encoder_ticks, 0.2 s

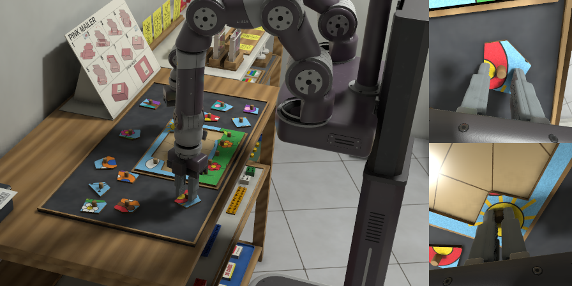R joints -12 52 31 73 0 25 68, 482 -96 33, -1 0 -100, 83 56 -1, 10. L joints 11 28 55 95 -60 0 124, 333 243 32, 0 1 -100, -96 26 0, 28. Torso joints 761. Base. Camera -156 1605 1041, 25 -82 -51, -95 -32 4
1908,2636,2400,2875,2052,2332,2819,10,2172,2371,2679,3134,1365,2053,3457,28,761,0,0,2048

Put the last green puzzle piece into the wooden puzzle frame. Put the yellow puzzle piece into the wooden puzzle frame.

1911,2639,2399,2872,2052,2333,2817,0,2171,2372,2697,3114,1366,2053,3456,28,761,0,0,2048
